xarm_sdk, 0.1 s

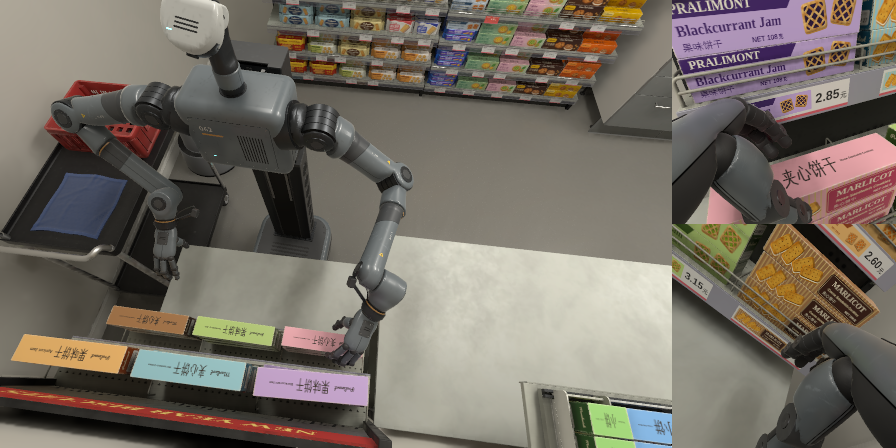R 379 -214 206, 14 1 -99, 99 6 14, 96, tips 17 -13 122, 29 105 124, 6 107 125, -18 107 121. L 555 351 322, 17 -54 -83, -98 -3 -18, 60, tips 16 -7 124, 27 -84 125, 6 -83 125, -16 -83 121. Base. Camera 662 366 1254, -44 -7 -89, -18 98 1
right.set_servo_cartesian([379.4, -214.4, 206.1, 172.1, -0.3, 93.6])
right.set_gripper_position(850)
right.move_thumb(17.1, -12.7, 121.8)
right.move_index(28.9, 104.7, 124.0)
right.move_middle(5.6, 106.8, 124.7)
right.move_ring(-18.0, 106.8, 120.8)
left.set_servo_cartesian([554.7, 351.0, 321.7, -167.6, -32.2, -95.0])
left.set_gripper_position(530)
left.move_thumb(16.5, -6.9, 123.9)
left.move_index(26.9, -83.7, 125.2)
left.move_middle(5.6, -82.8, 124.7)
left.move_ring(-15.8, -82.8, 120.8)
base.move(0.0, 0.0, 0.0)

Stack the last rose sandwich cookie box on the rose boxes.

right.set_servo_cartesian([379.1, -214.4, 206.3, 172.0, -0.3, 93.6])
right.set_gripper_position(846)
right.move_thumb(17.2, -12.8, 121.8)
right.move_index(28.6, 105.8, 123.9)
right.move_middle(5.6, 107.0, 124.7)
right.move_ring(-17.6, 106.0, 120.8)
left.set_servo_cartesian([527.0, 352.9, 343.7, -162.8, -30.8, -99.0])
left.set_gripper_position(574)
left.move_thumb(16.5, -2.9, 123.9)
left.move_index(26.9, -88.7, 125.2)
left.move_middle(5.6, -88.8, 124.8)
left.move_ring(-16.8, -88.8, 120.8)
